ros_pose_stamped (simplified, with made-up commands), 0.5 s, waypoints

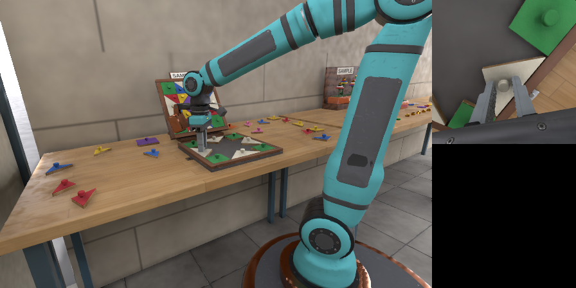R 461 152 35, 0 0 -100, -59 80 0, 25. Camera -183 603 286, 75 -60 -29, -63 -77 -4
pose: {position: {x: 0.4611, y: 0.1515, z: 0.0349}, orientation: {x: -0.313, y: 0.950, z: 0.000, w: 0.000}}
gripper: {position: 0.0249}

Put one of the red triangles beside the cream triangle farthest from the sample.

pose: {position: {x: 0.4547, y: 0.2055, z: 0.0859}, orientation: {x: -0.279, y: 0.960, z: 0.000, w: 0.000}}
gripper: {position: 0.0359}
